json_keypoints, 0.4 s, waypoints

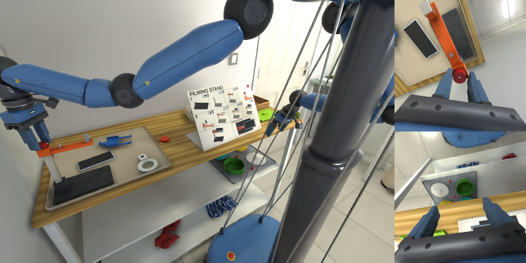R 226 -208 42, 35 0 -94, 0 100 0, 94. L 376 771 220, -1 0 -100, -83 56 1, 34. Base. Camera -307 584 538, 75 -44 -50, -51 -86 -1
{"right": {"points": [183.9, -208.4, 153.9, 226.6, -265.1, 41.6, 226.1, -151.1, 41.7]}, "left": {"points": [376.7, 770.4, 339.9, 353.4, 785.6, 220.1, 397.8, 755.6, 219.6]}, "base": [0.0, 0.0, 0.000]}

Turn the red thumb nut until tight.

{"right": {"points": [184.0, -208.6, 153.9, 226.6, -265.3, 41.6, 226.2, -151.3, 41.7]}, "left": {"points": [376.5, 770.3, 339.3, 349.8, 764.1, 219.4, 402.2, 776.0, 219.1]}, "base": [0.0, 0.1, 0.000]}
